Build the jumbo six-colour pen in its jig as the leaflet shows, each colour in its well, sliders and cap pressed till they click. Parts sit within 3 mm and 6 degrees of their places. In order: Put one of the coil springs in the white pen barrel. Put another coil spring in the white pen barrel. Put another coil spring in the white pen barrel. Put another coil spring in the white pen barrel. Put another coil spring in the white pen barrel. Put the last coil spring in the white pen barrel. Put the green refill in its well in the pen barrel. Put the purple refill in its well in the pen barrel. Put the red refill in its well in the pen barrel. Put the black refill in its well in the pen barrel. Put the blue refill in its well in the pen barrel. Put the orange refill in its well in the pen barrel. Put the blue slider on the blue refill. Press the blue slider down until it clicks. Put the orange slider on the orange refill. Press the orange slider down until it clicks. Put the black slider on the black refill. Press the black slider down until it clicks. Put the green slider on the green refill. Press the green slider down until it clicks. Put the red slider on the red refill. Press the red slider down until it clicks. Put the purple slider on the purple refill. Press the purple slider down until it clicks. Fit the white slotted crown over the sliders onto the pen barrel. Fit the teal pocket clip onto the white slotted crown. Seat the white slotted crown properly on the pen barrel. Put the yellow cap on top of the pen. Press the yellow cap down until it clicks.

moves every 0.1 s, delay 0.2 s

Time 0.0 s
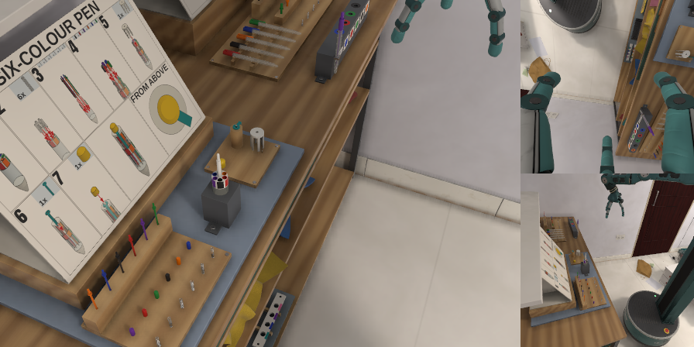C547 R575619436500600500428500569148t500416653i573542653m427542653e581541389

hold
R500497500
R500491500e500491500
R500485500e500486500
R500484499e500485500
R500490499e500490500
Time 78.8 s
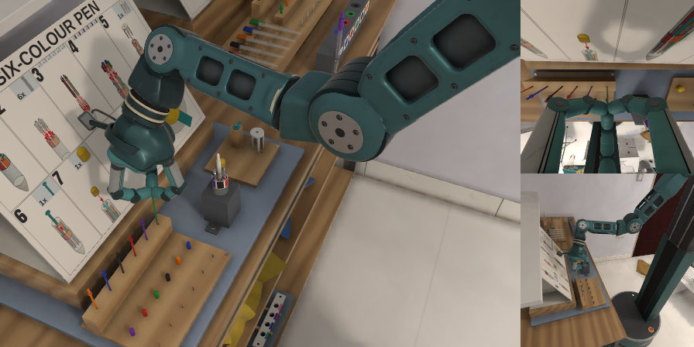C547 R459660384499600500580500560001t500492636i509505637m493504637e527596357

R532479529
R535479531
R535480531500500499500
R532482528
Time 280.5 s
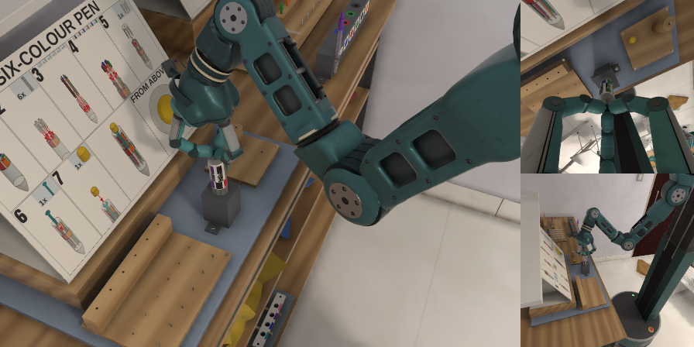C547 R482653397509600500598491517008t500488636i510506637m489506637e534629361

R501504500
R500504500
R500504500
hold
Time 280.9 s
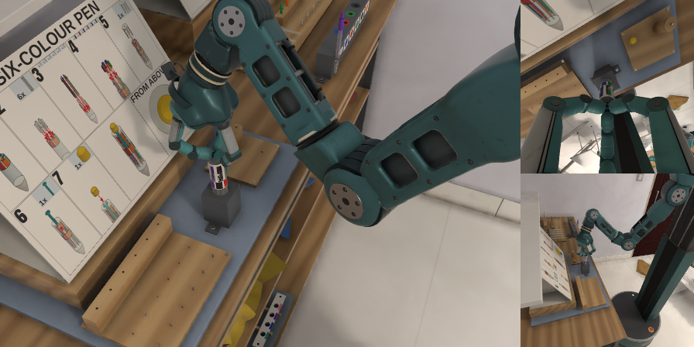C547 R483654397509600500598491517008t500488636i510506637m489506637e535629361

hold
R500502500
R500501500t500501500i496498498m504498497
Ri499499499m502499499
Rt500499500i501500500m499500500
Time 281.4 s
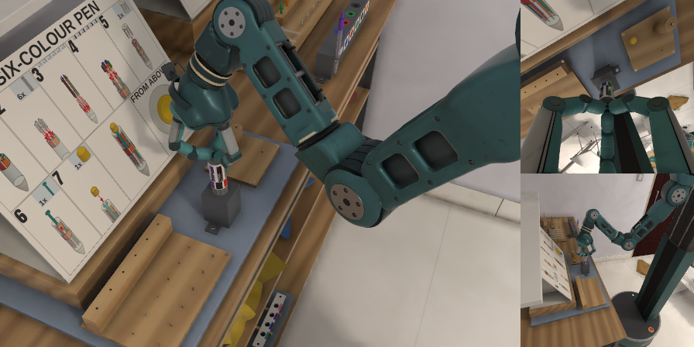C547 R483654397509600500598491517008t500488636i510506637m489506636e535629361

Rt500498500i501501500m499501500
Rt500497500i502501500m498501500
Rt500497500i503502500m497502500
Rt500494500i506504500m495503500
Rt500489501i510506500m491505500
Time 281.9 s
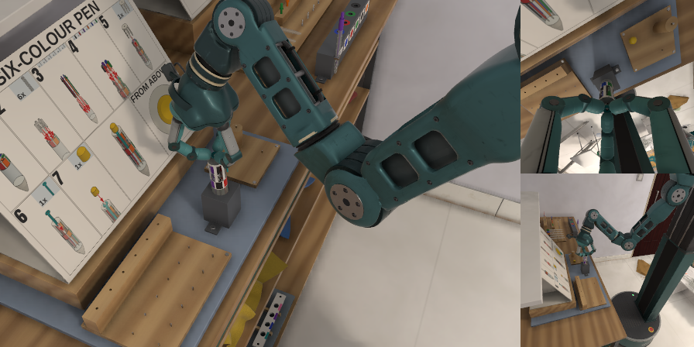C547 R483654397509600500598491517012t500485636i512507636m488507636e535629361

Rm492505500
Rt500494500
hold
hold
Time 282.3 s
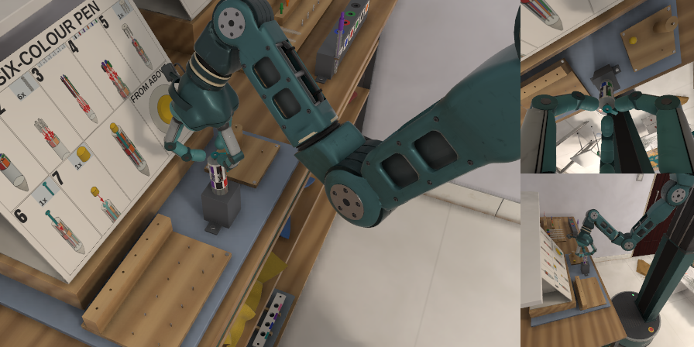C547 R483654397509600500598491517032t500475637i521512636m480512636e535629361

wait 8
R500502500500498501500
R500505500500496502500
R501507500501495502500
R501508499501495502500
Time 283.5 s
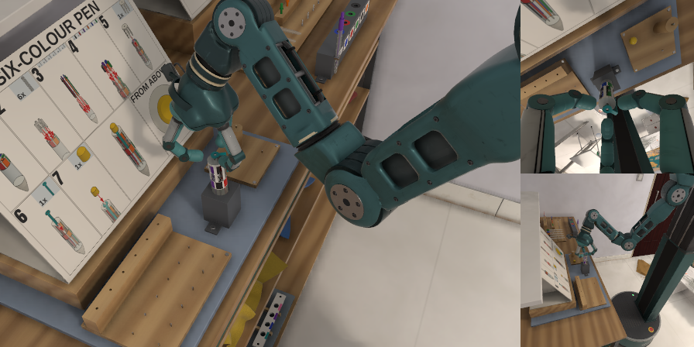C547 R483655397508600500598492519035t500474636i522513637m478513636e536629360

R501507499501495502500
R501506500500496502500
hold
hold
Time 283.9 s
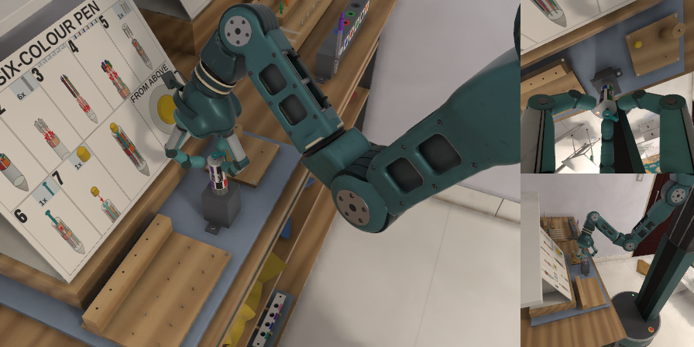C547 R483658397505600502596495526035t500474636i522513637m478513636e538631359

hold
Rt500506500i496497500m504498500
hold
Rt500506500m504498500
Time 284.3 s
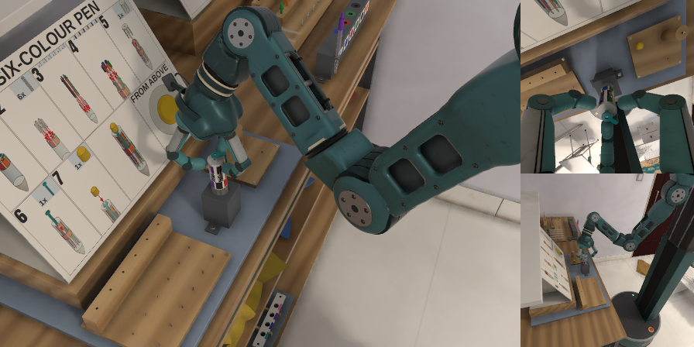C547 R483659397504600501596496527034t500475636i522512637m478513636e538631359

Rt500504500i496497500m504497500
Ri496497500m504497500
Rt500499499i499499499m501499499
Rt500500498i497498497m503498497
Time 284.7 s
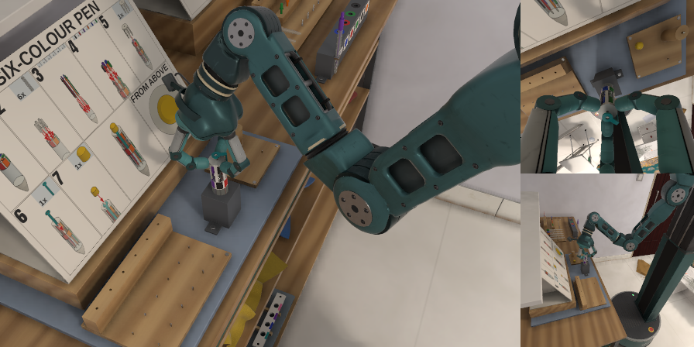C547 R483659397504600501596496527024t500481637i518510637m482510637e538631359

R500501500t500501497i496498496m504498496
Rt500503498i495497497m505497497
Rt500503499m504498498
hold
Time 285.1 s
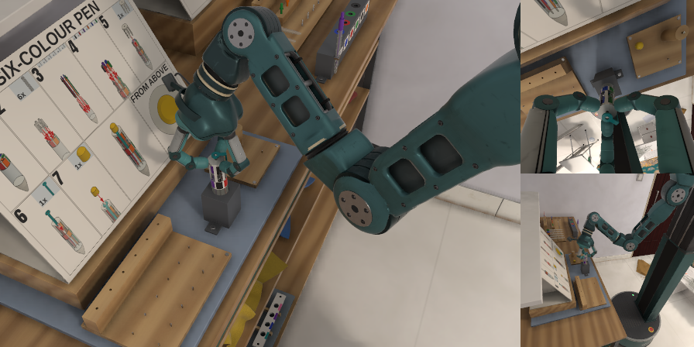C547 R483659397504600501596496527023t500480635i517510636m483510636e538631359

hold
R500500500500502500500i496497498
R500500500500505501500i496497498
R501500500500509502500
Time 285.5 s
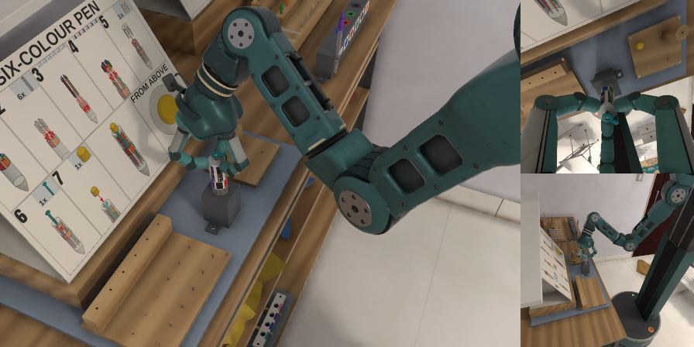C547 R483659397504600501596496527023t500480635i517510636m483510636e538631359

R502500501500512502500
R501499501500513501500
R501500501500513501500
R501500500500512502500
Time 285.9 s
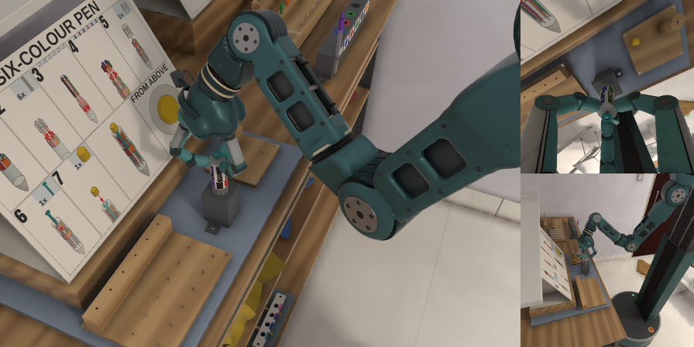C547 R483659398502600500599498510023t500480636i517510636m483510636e540632357

R501500500500511502500
R501500500500508501500
hold
hold
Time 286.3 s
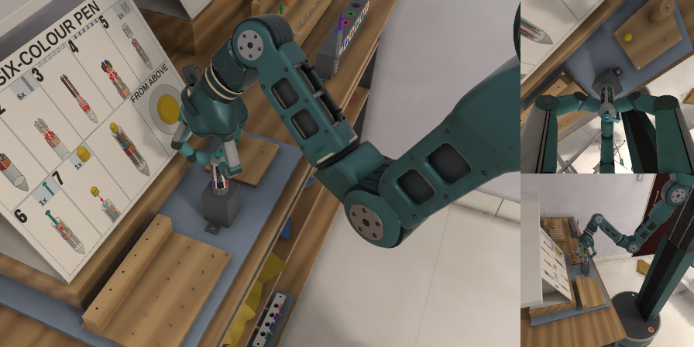C547 R484659398500600500600500494023t500480636i517510636m483510636e542633355

hold
hold
Ri496497497m503497498
Ri496497497m503497498
Ri497496497m503497498
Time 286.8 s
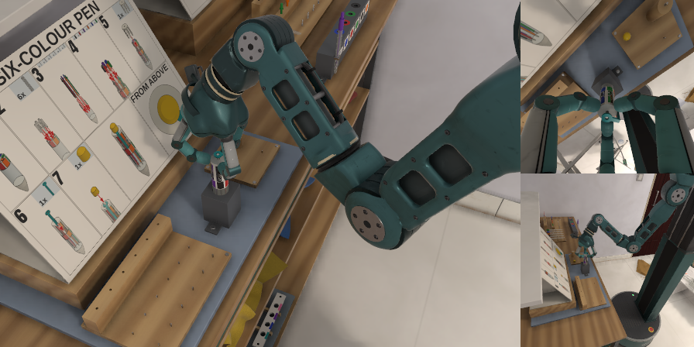C547 R484659398500600500600500494023t500480636i517510636m483510636e542633355

Ri497497498m503497498
R500500500500499500500i497497498m503497498
R500500500500497500500i497497498m503497498
R500500500500496500500i497496498m503497498
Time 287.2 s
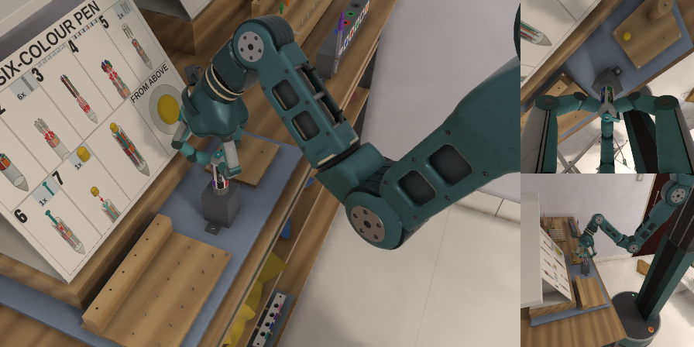C547 R484659398500600500600500494023t500480636i517510636m483510636e542633355

Ri497496498m503497498
Ri497496498m503497498
Ri497496498m503496499
Ri497496498m503496499
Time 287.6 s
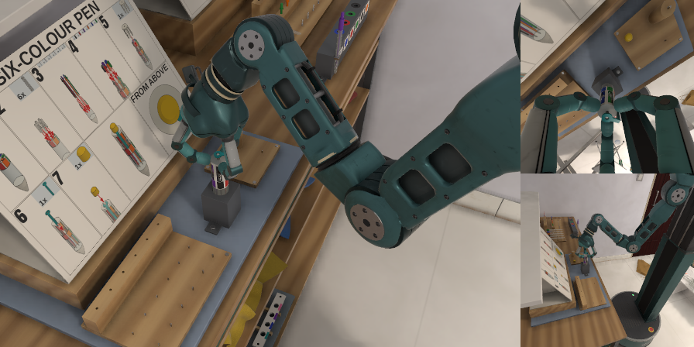C547 R484659398500600500600500498023t500480636i517510636m483510636e541633356

Ri497496498m503496498
Ri497496498m503496498
Rt500501500i498498499m502498499
Rt500501500i499500500m500499500
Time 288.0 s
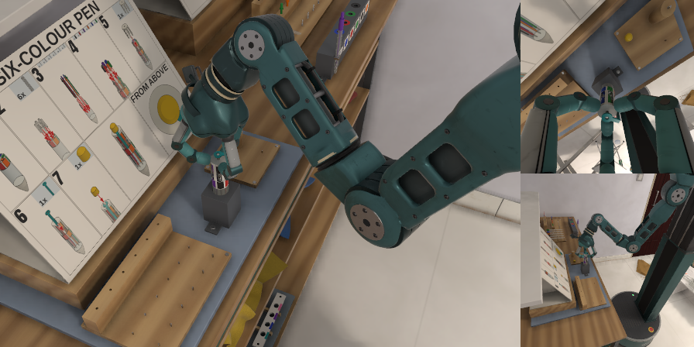C547 R484659398500600500600500498023t500480636i517510636m483510636e541633356

Rt500499500i501500500m499500500
Rt500498500i501501500m498501500
Rt500497500i502501500m498501500
Rt500497500i503501500m497501500
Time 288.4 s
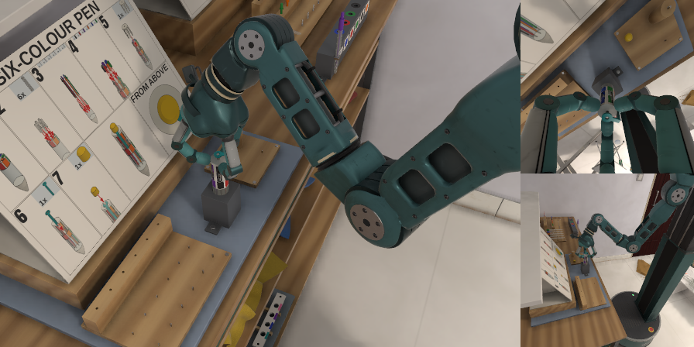C547 R484659398500600500600500498024t500480636i517510636m482510637e541633356

Rt500497500i503502500m497502500
hold
Ri502501500
Rt500499500
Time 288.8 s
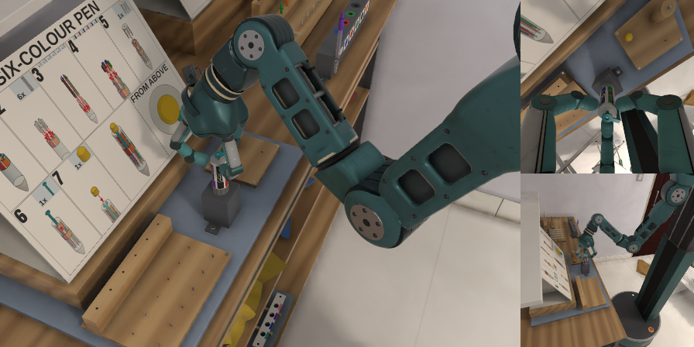C547 R484659398500600500600500498031t500476636i520512636m479512637e541633356

R500497500t500496501i503502500m497502500
R500492500
R500485500
R500478500t500499500
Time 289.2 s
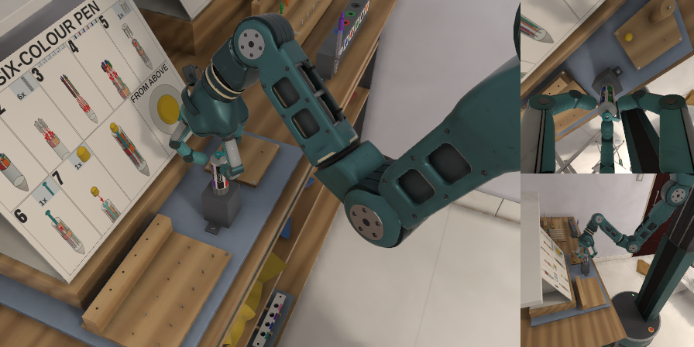C547 R484657398500600500600500498038t500473637i523513636m477514637e541633356

R500476501
R500480500
R500487500
hold
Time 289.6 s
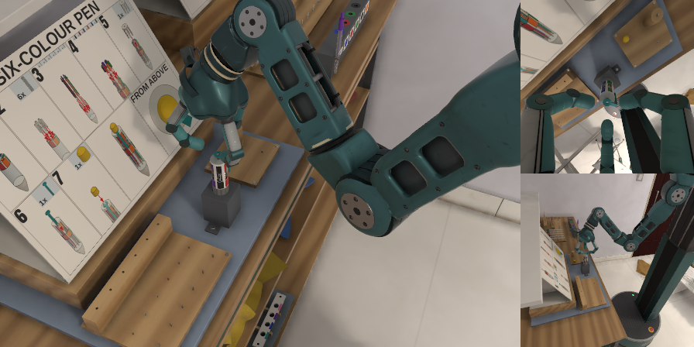C547 R484648398499600500600501498040t500472637i524514637m476514637e538631359

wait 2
Rt500498502i502501502m499501502
Rt500488510i511506510m489506510
Rt500471516i528516517m472516517
R500499500t500454514i537521514m463521514
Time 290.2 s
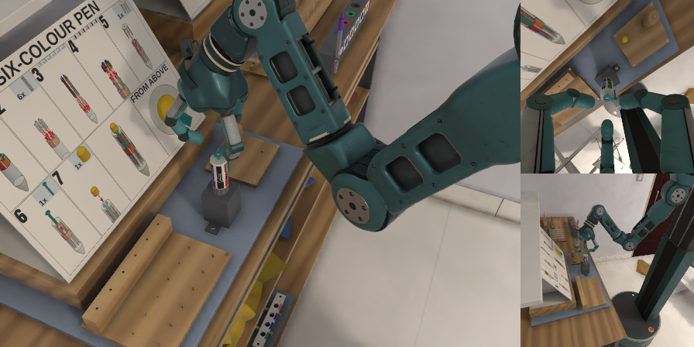C547 R484647398500600500600500498042t500471638i525514638m475515638e537630360

Rt500456506i535520507m466520507
Rt500472500i523513500m476514500
Rt500488498i514508498m486508498
hold
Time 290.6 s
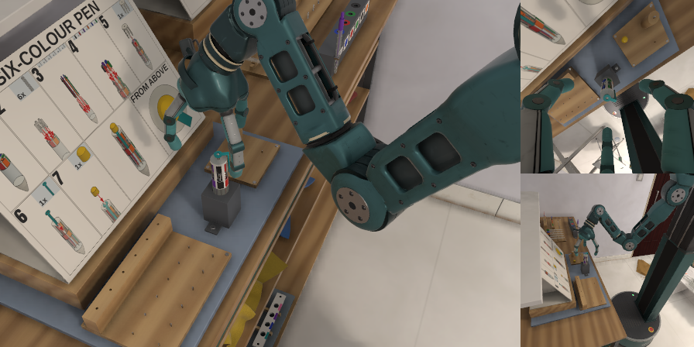C547 R484647398500600500600500498133t500423654i563537654m437537654e537630360

hold
hold
Rt500507500i497498500m503498500
Rt500514500i492495500m508496500
